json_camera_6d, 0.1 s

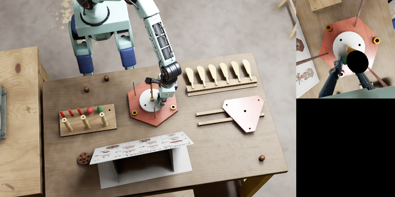R 60 10 1860, -12 45 89, -14 -89 43, 25. Base. Camera 1747, -4 -43 -90
{"arm": {"position": [0.060, 0.010, 1.860], "rotation": [-0.982, 0.076, -0.174, -0.145, -0.892, 0.428], "gripper": 0.025}, "base": [0.000, 0.000, 0.000]}

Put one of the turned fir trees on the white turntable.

{"arm": {"position": [0.060, 0.010, 1.860], "rotation": [-0.982, 0.076, -0.174, -0.145, -0.892, 0.428], "gripper": 0.038}, "base": [0.000, 0.000, 0.000]}
